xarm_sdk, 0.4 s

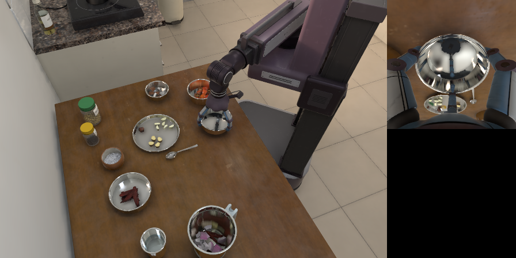R 196 448 806, 0 0 -100, -17 98 0, 115, tips 0 -63 147, 54 35 147, -58 37 147. Camera -46 1189 1756, 26 -55 -80, -91 -41 -1
arm.set_servo_cartesian([195.8, 448.2, 805.7, 179.7, 0.0, -170.0])
arm.set_gripper_position(690)
arm.move_thumb(0.0, -63.4, 147.2)
arm.move_index(54.2, 35.1, 146.7)
arm.move_middle(-58.3, 37.1, 146.8)

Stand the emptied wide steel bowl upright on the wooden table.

arm.set_servo_cartesian([195.7, 448.3, 790.3, 179.7, 0.0, -170.0])
arm.set_gripper_position(599)
arm.move_thumb(3.0, -45.4, 148.2)
arm.move_index(-0.5, 17.7, 135.7)
arm.move_middle(-6.0, 17.3, 140.8)
